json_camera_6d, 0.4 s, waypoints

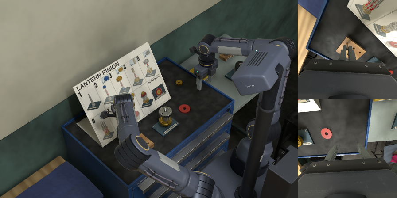R 253 -73 1981, 3 69 72, 72 -52 47, 65. L -88 170 1826, 4 69 72, 24 -70 67, 6. Base. Camera 1504, -3 -69 -72
{"right": {"position": [0.253, -0.073, 1.981], "rotation": [-0.695, -0.502, 0.515, 0.719, -0.515, 0.467], "gripper": 0.065}, "left": {"position": [-0.088, 0.170, 1.826], "rotation": [-0.971, -0.144, 0.189, 0.235, -0.705, 0.669], "gripper": 0.006}, "base": [0.000, 0.000, 0.000]}

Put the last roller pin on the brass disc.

{"right": {"position": [0.253, -0.073, 1.981], "rotation": [-0.695, -0.502, 0.516, 0.719, -0.515, 0.467], "gripper": 0.065}, "left": {"position": [-0.084, 0.119, 1.781], "rotation": [-0.987, -0.087, 0.136, 0.157, -0.715, 0.682], "gripper": 0.000}, "base": [0.000, 0.000, 0.000]}
